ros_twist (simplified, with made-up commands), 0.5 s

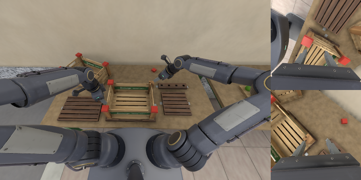R 515 -163 215, 30 36 -88, 77 -64 0, 72. L 329 202 226, 5 -11 -99, 91 41 0, 60. Base. Camera 43 0 747, 56 1 -83, 1 -100 0

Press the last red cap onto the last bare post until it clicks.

right_twist: {linear: {x: 0.215, y: -0.035, z: -0.100}, angular: {x: 0.12, y: -0.12, z: -0.25}}
right_gripper: {position: 0.072}
left_twist: {linear: {x: 0.011, y: 0.000, z: 0.002}, angular: {x: 0.03, y: 0.01, z: 0.10}}
left_gripper: {position: 0.060}
cmd_vel: {linear: {x: 0.000, y: 0.000}, angular: {z: 0.000}}
